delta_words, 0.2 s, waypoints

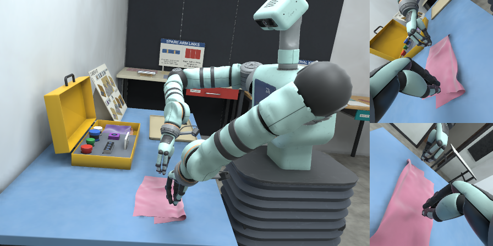R -24 426 911, -5 99 -9, -29 -10 -95, 0, tips 13 34 104, 18 44 106, 3 42 105. L 18 427 737, -6 99 9, 49 11 -87, 0, tips 13 -34 105, 18 -43 106, 4 -42 105. Base. Camera 488, 3 28 96, 99 -11 0

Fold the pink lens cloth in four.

R left 14 down 2 near 19 tipaway 2 ccw 5 tipright 1t500504499i500497498m500498499 L left 6 down 4 near 3 tipnear 2 cw 4 tipright 1t501494498i499505498m500501499 B500500500
